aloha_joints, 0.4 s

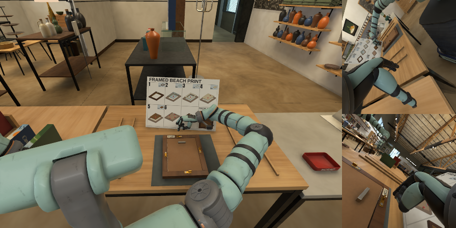R joints 76 97 -77 80 -21 74 70, 547 -384 59, 12 52 -84, 47 72 51, 0, tips 18 37 67, 15 40 104, 5 37 63. L joints 125 82 -104 100 -56 70 89, 526 202 107, 12 0 -99, 13 99 1, 81, tips 12 10 103, 18 -89 104, 3 -89 105. Torso joints 129. Base. Camera -9 -60 632, 72 -36 -59, -44 -90 1
[2.177, 1.430, -1.814, 1.752, -0.981, 1.216, 1.551, 1.00, 0.012, 0.010, 0.103, 0.018, -0.089, 0.104, 0.003, -0.089, 0.105, 1.325, 1.694, -1.352, 1.391, -0.361, 1.287, 1.216, 0.00, 0.018, 0.037, 0.067, 0.015, 0.040, 0.104, 0.005, 0.037, 0.063, 0.129, 0.000, 0.000, 0.000]

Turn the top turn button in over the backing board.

[2.177, 1.429, -1.813, 1.752, -0.981, 1.216, 1.551, 1.00, 0.012, 0.011, 0.103, 0.018, -0.089, 0.104, 0.003, -0.090, 0.105, 1.315, 1.686, -1.352, 1.390, -0.354, 1.278, 1.207, 0.00, 0.019, 0.038, 0.068, 0.014, 0.040, 0.104, 0.005, 0.036, 0.063, 0.129, 0.000, 0.000, 0.000]
